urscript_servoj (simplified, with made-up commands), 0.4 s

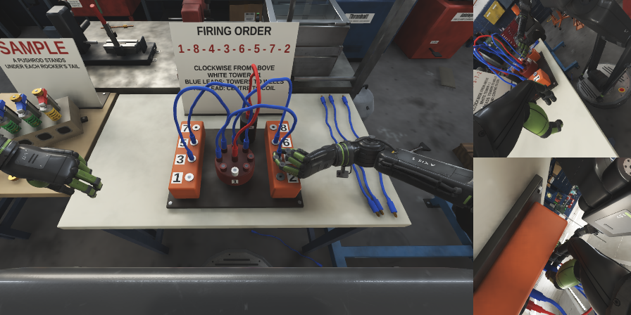R joints 45 63 -75 101 -17 54 -15, 395 -117 967, 56 82 -15, -83 56 1, 7, tips 13 35 123, 23 57 125, 5 57 125, -10 43 56, -22 41 51. L joints 45 102 -60 116 -49 67 93, 273 370 994, 1 -1 -100, -1 100 -1, 41, tips 15 -19 124, 23 -74 125, 7 -75 125, -10 -41 66, -21 -40 59. Torso joints 473. Base. Head 0 57. Camera 86 3 1428, 54 0 -84, 0 -100 0
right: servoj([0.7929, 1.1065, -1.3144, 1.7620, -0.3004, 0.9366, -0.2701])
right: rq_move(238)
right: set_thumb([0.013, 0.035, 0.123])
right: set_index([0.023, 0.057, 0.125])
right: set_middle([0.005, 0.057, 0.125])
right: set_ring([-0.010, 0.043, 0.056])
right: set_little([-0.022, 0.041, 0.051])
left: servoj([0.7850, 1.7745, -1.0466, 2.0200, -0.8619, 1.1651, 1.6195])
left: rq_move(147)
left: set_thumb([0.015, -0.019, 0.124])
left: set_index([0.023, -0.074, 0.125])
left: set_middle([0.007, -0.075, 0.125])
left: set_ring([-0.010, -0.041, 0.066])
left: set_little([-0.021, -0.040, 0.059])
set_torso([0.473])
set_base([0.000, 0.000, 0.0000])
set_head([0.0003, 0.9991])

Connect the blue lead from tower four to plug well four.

right: servoj([0.7834, 1.0843, -1.3196, 1.6905, -0.3095, 0.9630, -0.2860])
right: rq_move(255)
right: set_thumb([0.021, 0.078, 0.097])
right: set_index([0.018, 0.031, 0.112])
right: set_middle([0.005, 0.033, 0.111])
right: set_little([-0.021, 0.041, 0.052])
left: servoj([0.7852, 1.7629, -1.0375, 2.0168, -0.8699, 1.1712, 1.6347])
left: rq_move(148)
left: set_index([0.023, -0.075, 0.125])
left: set_little([-0.022, -0.040, 0.059])
